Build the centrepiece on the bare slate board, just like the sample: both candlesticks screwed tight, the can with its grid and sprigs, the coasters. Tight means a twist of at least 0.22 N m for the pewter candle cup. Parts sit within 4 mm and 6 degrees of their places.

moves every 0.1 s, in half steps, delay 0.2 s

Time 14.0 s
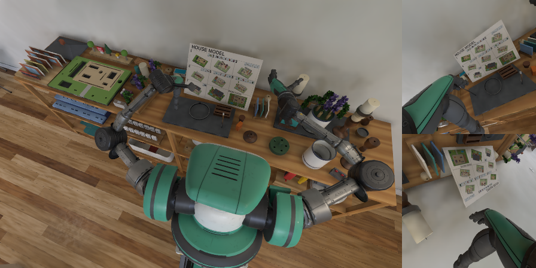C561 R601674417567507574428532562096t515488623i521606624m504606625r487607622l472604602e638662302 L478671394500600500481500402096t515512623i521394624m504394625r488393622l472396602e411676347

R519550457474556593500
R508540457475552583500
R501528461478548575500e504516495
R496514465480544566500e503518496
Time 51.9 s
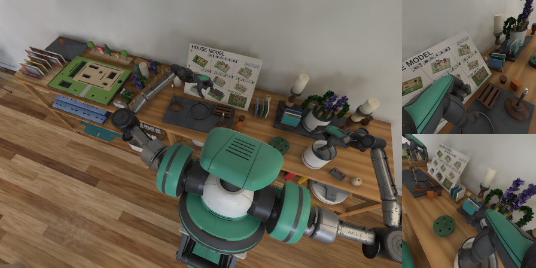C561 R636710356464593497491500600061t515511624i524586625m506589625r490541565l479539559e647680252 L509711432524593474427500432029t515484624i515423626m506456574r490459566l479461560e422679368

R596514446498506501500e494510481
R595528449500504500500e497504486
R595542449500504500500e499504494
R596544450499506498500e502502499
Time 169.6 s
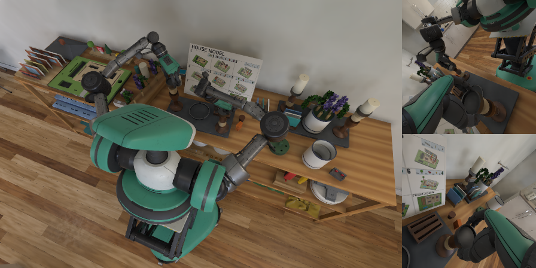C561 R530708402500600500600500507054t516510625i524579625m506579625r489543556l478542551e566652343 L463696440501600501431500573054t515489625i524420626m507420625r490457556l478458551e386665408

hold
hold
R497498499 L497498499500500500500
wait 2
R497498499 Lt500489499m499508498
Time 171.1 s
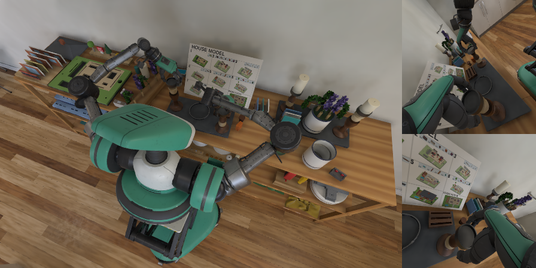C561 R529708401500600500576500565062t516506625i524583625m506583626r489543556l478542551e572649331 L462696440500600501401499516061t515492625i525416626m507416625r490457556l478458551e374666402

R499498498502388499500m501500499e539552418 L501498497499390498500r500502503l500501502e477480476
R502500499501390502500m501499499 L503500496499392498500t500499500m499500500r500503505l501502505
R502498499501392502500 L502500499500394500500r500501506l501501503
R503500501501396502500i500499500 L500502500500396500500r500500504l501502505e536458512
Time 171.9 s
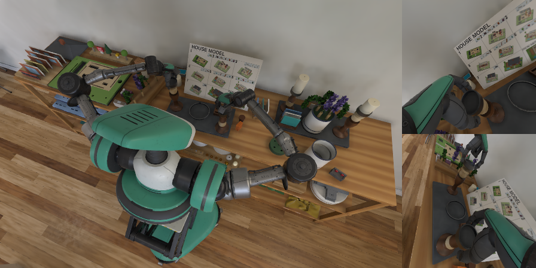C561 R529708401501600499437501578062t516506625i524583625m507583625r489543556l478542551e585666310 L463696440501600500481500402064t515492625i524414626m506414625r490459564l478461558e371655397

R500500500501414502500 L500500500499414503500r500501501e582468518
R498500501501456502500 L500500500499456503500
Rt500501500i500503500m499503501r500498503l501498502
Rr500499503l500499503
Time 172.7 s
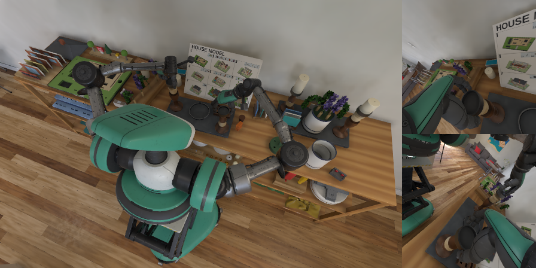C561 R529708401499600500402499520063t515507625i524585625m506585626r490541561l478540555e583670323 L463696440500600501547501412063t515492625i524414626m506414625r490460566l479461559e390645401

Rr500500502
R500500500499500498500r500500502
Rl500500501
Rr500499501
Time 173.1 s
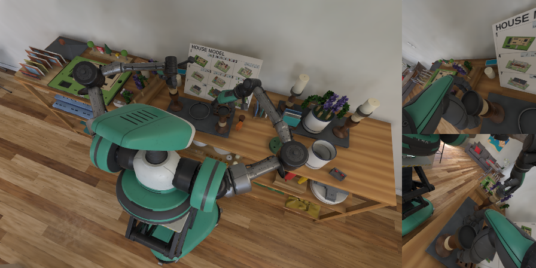C561 R529709402499600500402499520063t515507625i524585625m506586626r490541564l479539558e583670323 L463696440500600500547501412063t515492625i524414626m506414625r490460566l479461559e390645401

Rt500502500i500496500m500496500r500499501 Lt500498500i500502500m500503500
R502500499500498500500t500504500i500495500m500495500 L499500498500498500500t500496500i500504500m500505500
R502500499500496500500i500495500m500495500 L499500498500496500500m500505500
R500500500500498500500t500503500i500495500m500495500 L500500500500498500500t500496500i500504500m500505500
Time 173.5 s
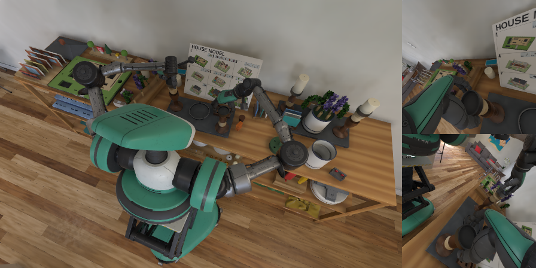C561 R529709402500600500402500520061t515508625i524584625m506584626r490540566l478538559e582669323 L463696440500600500547501412062t515492625i524415626m506416625r490460566l479461559e390645401

R500498500500514500500t500499500i499500500m500495500 L500498500500514500500t500502500i500505500m500505500
R500498500500554500500t500503500i499498500m500498499 L500500500500554500500i500505500m500499500
R502500499502592499500t500509500i499496500m500497499r500500498l501501498 L499498498500590500500i500505500m500499500e416532481
R501500497503606501500t501514499i500493500m500495499r500500497 L498498497500606500500t500495500i500500499m500502500
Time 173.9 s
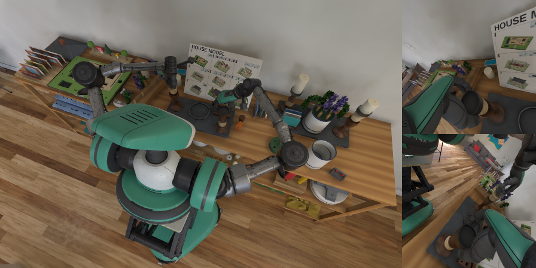C561 R529709402500600500404500527056t515509625i524581625m506580626r490540566l478538559e583670323 L463696440499600500541500409057t515491625i524420626m506420625r490460566l479461559e390646401

R499498498503606501500m500494499l501501497 L500496496502606499500t500490499i499504499m500506499r500499498l500500498
R499498498501604502500i500492499m500492498r500500497 L501500497502606499500t501485499i499507499m500508499r500500497e428548474
R499498498501604502500t502512499r500500497l501500498 L501498497501606497500t501488499r500500497l501500497
R499498498502606499500l500500498 L499498498499606498500t501488499i500509499m500508498r500500497
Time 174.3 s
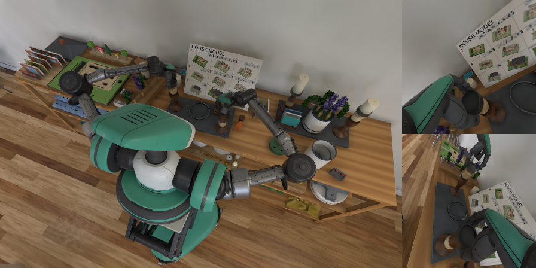C561 R529709402500600500447501585054t514511625i524581626m506581626r490540563l479540557e585668311 L462696440499600500470500405055t515489624i524419625m506420625r490460565l479461558e373654398

R499498498502608499500t503513499r500500497l500500498e482460542 L499498498502606499500r500500497l501499498
R499498498502610499500 L499498498502608499500t501488499r500500497l500500498
R499498498502610499500m500493499r500501497l500501498e462448579 L498498497499608498500r500500497l500500498e517516522
R497498499500612500500 L498498497499610498500
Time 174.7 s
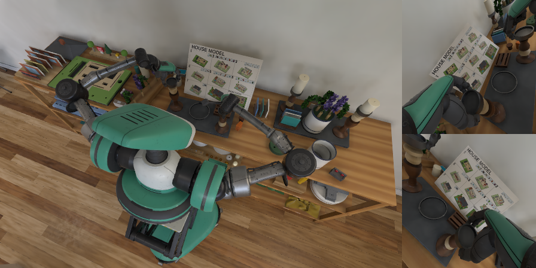C561 R530709402500600500519500598054t514511625i524580625m506580625r490540560l479540554e584663313 L463696440499600501412500452054t515489624i524420625m506420625r490460561l479460556e365662395

R499498498500614500500e441454595 L498498497500612500500r500499497l500499498
R497498499499614498500r500501498l500501498e430452592 L496498497500614500500
R497498499499614498500e419436576 L496498497500616500500
R497498499499590498500e425436549 L496498497498592501500r500499499l500499498
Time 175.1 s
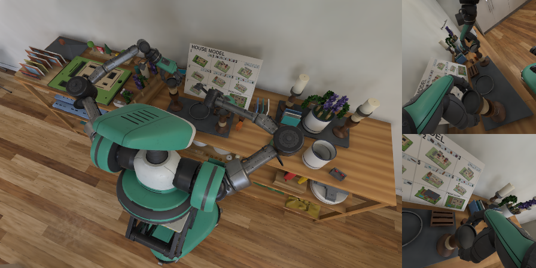C561 R530709402499600500584501555054t515511625i524580625m506580625r490541558l478541552e575653330 L463696440500600501404500529054t515489624i524420625m506420625r490460558l479460553e372665401

R499496498499548498500r500501499 L496496497498548501500
hold
R499498498499502498500 Lr499499499
R497498499
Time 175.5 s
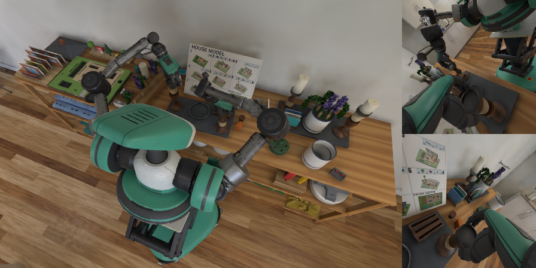C561 R529709402499600500600501507054t515511625i524580625m506580625r490542556l478541551e562643340 L463696440501600500431501572054t514488624i524420625m506420625r490459557l478459551e386665408

hold
L497498499500500500500
hold
L497498499
hold
L497498499500500500500
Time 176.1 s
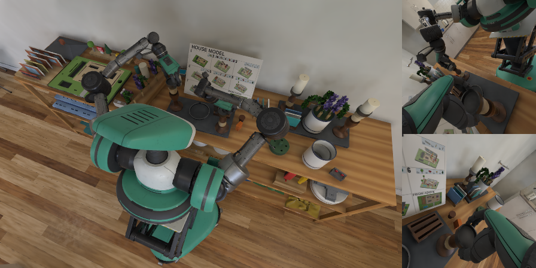C561 R529709401500600500600500507054t515511625i524580625m506580625r490542556l478541551e562643341 L463696440501600501431500573054t515489624i524420625m506420625r490458556l478459551e386665408

hold
Rt503513499r500501500
hold
Rt502509499i499495499m500495499 Lt501492499i499506499m500506499r500499500
R498498501500504500500t500503500i500499500m500499500r500499500 L497498499498502501500t500498500i500502500m500502500r500499500
R498498501500496500500t500499500i500501500m500501500e492482493 L496498500498494501500t500501500i500499500m500499500r500501500
R498498501500454500500t500499500i500501500m500501500e510478465 L496498500498454501500t500501500i500498500m500499500r500501500
R497498499500410500500t500498500i500502500m500502500 L496498500500410500500t500502500i500498500m500498500
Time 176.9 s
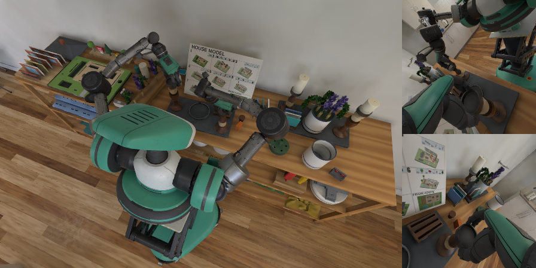C561 R529709401500600500600500506055t515511625i524581625m506580626r490543556l478541551e562643341 L463696440501600500432500573055t515489624i524419625m506420625r490457556l478459551e386666408

R498500497500390500500t500498500i500503500m500502500 L496498497500388500500t500503500i500498500m500498500
R499498498502386499500t500497500i500503500m500503500 L500496500500384500500t500503500i500498500m500498500e421494450
R500500500500386500500t500498500m500503500 L501498502499386498500i500498500
R499500498500388500500t500499500i500502500r500500501l500499501 L500498500501390497500e455484461
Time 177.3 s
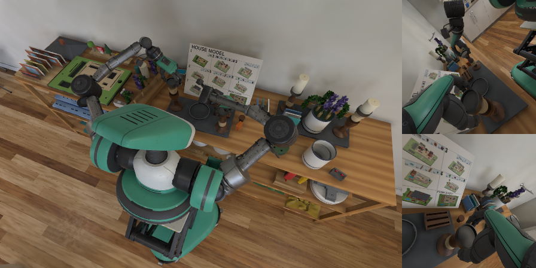C561 R529709402500600499584501554059t515509625i524583625m506583626r490542556l478541551e569643330 L462696440499600500405499530061t514491624i525416625m506416626r490458556l478459551e374666403

R501500497500392500500r500499502l501498503 L501500497501392497500m500499500r500500501l500501501
R502500499500396500500r500499506l501498505 L503498496499394498500i499500500r500502503l501502503
R503500501500398500500r500499505e520544459 L502498499499398498500r500501506l501501505e513464499
R501500502501402502500t500501500 L501500502500402500500
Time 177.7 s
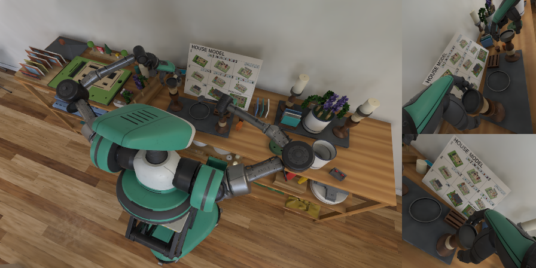C561 R529709401500600499519501598064t515507625i524586625m506586626r490542557l478540552e581655313 L462696440499600500412499452064t514493624i525414625m506415625r490458556l478459551e365663395

R500500500501402502500r500500502l500501503 L501500502500402500500r500500503l500500502
R500502500498400501500r500500502e507542528 L502502499498398501500r500500502l500500503
R501500502498396501500l500500503 L503500501499394503500r500500502e583444525
R501500502498390501500r500500502 L501500502499390503500r500500502
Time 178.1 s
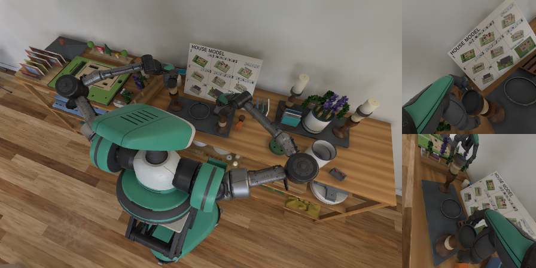C561 R529709401501600500450500587063t515507625i524586625m506586626r490541562l479539556e584663309 L462696440501600500465500406064t514493624i524414625m506414625r490459562l479460556e370656396

R498498501501398502500r500500502 L500498500499400503500r500500502l500500502
R497500499501438502500 L499500498499438503500t501499500r500500502e560478512
R497500499500478500500
R499498498
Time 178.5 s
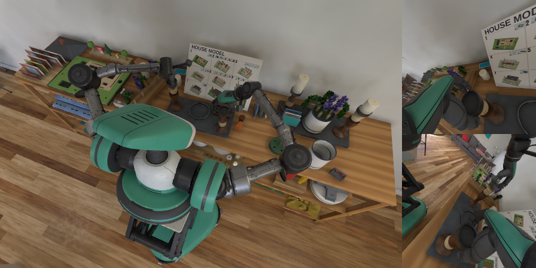C561 R529709402500600500405500530063t515508625i524586625m506586626r490541565l478539559e583668320 L462696441500600500538500408064t514493624i524414625m506414625r490460564l478460558e387647401

Rr500499501
hold
Ri499499500m500499500 Lt500498500i500502500m501501500
R500500500500498500500t500504500i499495500m500495500 L500500500500498500500t500494500i500505500m501505500
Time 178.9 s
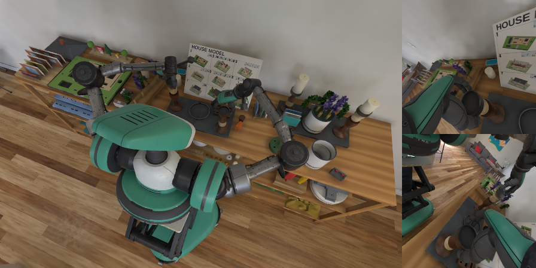C561 R529708402500600501402500520063t515508625i524586625m506586626r491541566l479539559e582668323 L462696440499600500547501412064t515493624i524414625m506414625r490460566l478460559e390645401

R500500500500496500500 L500498500500496500500t500499500i500505500m500505500
Ri500495500m500495500 Li500505500m500505500
R500500500500504500500t500499500i500495500m500495500 L500500500500504500500i500505500m500505500
R499500498500536500500i501500500m500494500 L500500500499536498500i500505500m500505500
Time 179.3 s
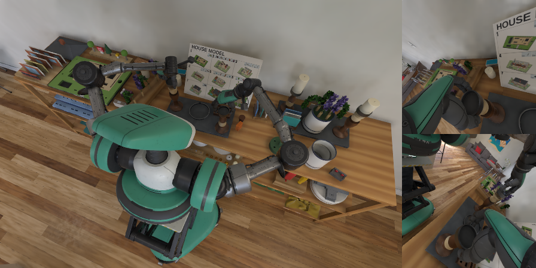C561 R529709402500600500402500519058t515509625i523582625m506582626r491540566l479539559e582668323 L462696440499600500548500412059t515492624i524418625m507418625r490460566l478460559e390645401

R501500497500578500500t500503500i500499500m500499499e515490441 L501500497499578498500i500501500m500501500e428522483
R501498497500604500500t500509500i499497500m500497499r500501498l500500499 L500500496502604499500t500494500i500501500m500501499
R501496497501608502500t501514499i499494499m500494498r500500497l501500497 L500498496502608499500t500488500i500503500m500503499r500500497l501500498
R500498500503606501500i499493499m500492498 L501500497502604499500t500485499i499507499m500507498
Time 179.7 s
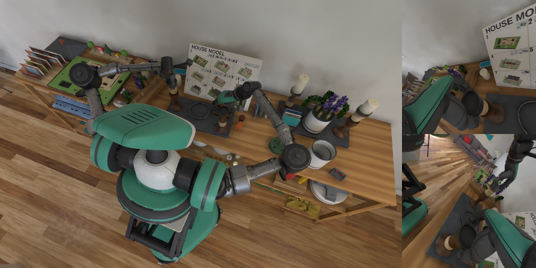C561 R529709402500600500410500544057t515509625i524581625m506580626r491540566l479539559e584668318 L462696441500600499524499403056t515493624i524422625m506421626r490460566l478460559e384647400

R500498500503602501500t502512499i500492499m500491498r500500497e497474479 L501500497502602499500t499488499i499508499r500500497l501499497e439548477
R499498498503602501500r500500497l501500498 L499498498502602499500t500488499i499509499m500509498r500500497
R499496498500604500500l500500498 L499498498500604500500l501500498
R499496498500608500500r499500497l500500498e477454552 L499498498500606500500r500500497l500500498
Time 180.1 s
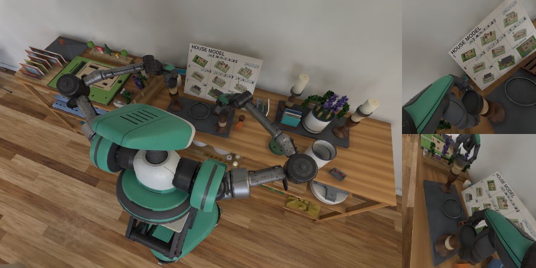C561 R529709402500600499464501593054t514511625i524580625m506580625r491540563l479539556e585664309 L463696440499600500451500413054t515489624i524420625m506420625r490460563l479460557e368657396

R499498498502610499500l500500498 L499498498501608497500l500500498
R499496498502610499500r500500497l500501498e454442581 L497498499501610497500r500499497l500500498e528514525
R499496498502612499500 L497498499500612500500
R499496498499614498500e433452593 L499498498500612500500t499488499r500499497l500499498
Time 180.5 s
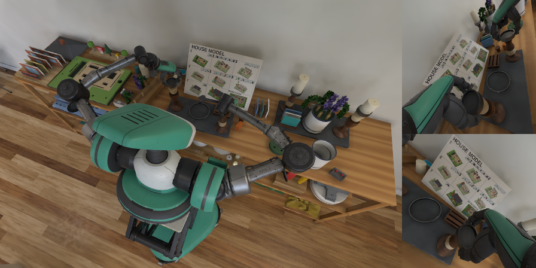C561 R529709402499600499538501592054t515511625i524580625m507580625r490540560l479539554e580656317 L463697440499600501405499470054t515489624i524420625m506421625r490460560l479460555e366664396

R499498498499614498500r500501499l500501499e428462589 L497498499498614501500
R499496498499608498500e427460571 L497498499498608501500
R499496498499570498500 L497498499500570500500i499510499r500499499l500499499
Rr499501499l500501499 L497498499500528500500
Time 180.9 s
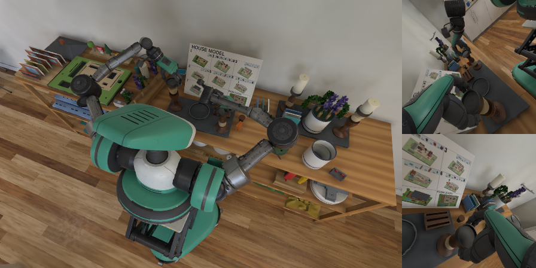C561 R529709402499600500593501536054t515511625i524580625m507580625r491540558l479540552e568646335 L463697440500600501412500548054t516489624i524420625m506420625r490459557l478459552e379665405

hold
hold
R497496499502502499500t501510499i499495500m500494499r500501499e492488498 L496498500498502501500t499491499i499507499m500507499
R497498499502498499500t500503500i500498500m500498500r501500500e492484493 L496498500498498501500t500497500i500502500m500502500
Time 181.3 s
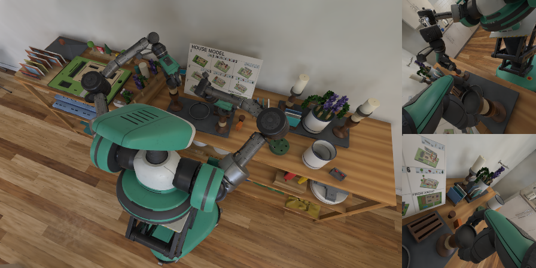C561 R530709401500600499600500506054t515511625i524580625m507580625r490541557l478542551e562643341 L463697440501600501431500573054t515489624i524420625m506420625r490458556l478458551e386665408

R497498499500460500500t500499500i500501500m500501500e514490472 L497498502498458501500t500501500i500499500m500499500
R497498499500414500500t500499500i500501500m500501500r500499501 L497498502498414501500t500501500i500499500m500499500
R499498498499390498500t500498500i500502500m500502500 L497498499498388501500t500502500i500499500m500499500e413496455
R499498498499386498500t500497500i500502500m500502500 L497498499500384500500t500503500i500499500m500499500
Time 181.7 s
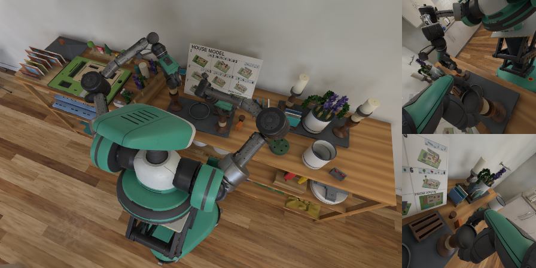C561 R529709402500600500599500516056t515510625i524581625m507581626r491541556l478542551e562641338 L463697440501600500425500566056t515489624i524418625m506419626r490458556l478458551e384665407

R497498499500386500500t500496500i500503500m500503500 L497498499499384498500t500504500i500497500m500497500e436484451
R499502498500388500500t500498500e557560413 L500502500499388498500i499497500
R500502500500392500500 L502500499499390498500
R500498500501394502500i500502500m500501500r500500501l500499501 L502496499499394498500m500499500r500501502l500501501
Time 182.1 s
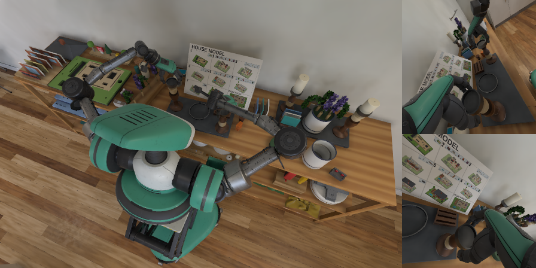C561 R529709402500600499557501582061t515507625i524584625m506584626r490541557l478542551e576648322 L462696440499600501400499492061t515492624i524416625m506416626r490458556l478458551e368664398

R500500500501398502500t500501500i500501500r500500504l500500503 L499500498499398498500t500499500r500503503l501503503
R503500501501400502500r500499504l500499504e512532477 L500500500500402500500r500501506l500501503
R501500502498402501500r500500506l501497504e508530502 L501500502498402501500r500501504l501501505
R501500502498400501500l501498504e508540523 L501500502498398501500r500500503l500501504
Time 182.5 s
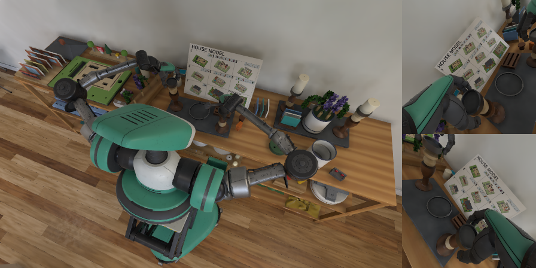C561 R529709401501600500485500599064t515506625i524586625m506585626r490541558l478541552e583660309 L462696440500600500434500425065t515494624i523414625m506414626r490459558l478459553e365659394

R500502500498396501500i499500500r500501503l501499504 L501502502499394503500r500500502l501501504
R501500502499390503500r500500502 L501500502499390503500r500500502e596446524
R500500500499396503500r500500502 L500500500499396503500r500500502
R498498501501434502500l500500501 L500498500499434503500r500500502l500500501
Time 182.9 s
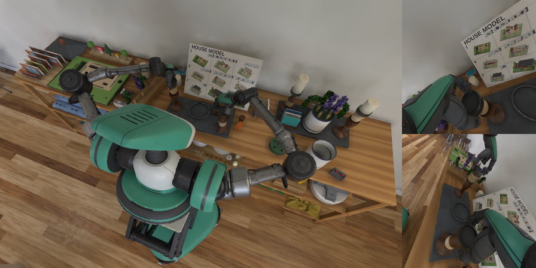C561 R529709402501600500423501564064t515507625i524586625m506586626r490541564l479539558e584666313 L462696441501600500500500400064t515493624i523414625m506414626r490460563l478461558e377650398

L499500498499474503500r500500502
hold
Lt500499500
hold
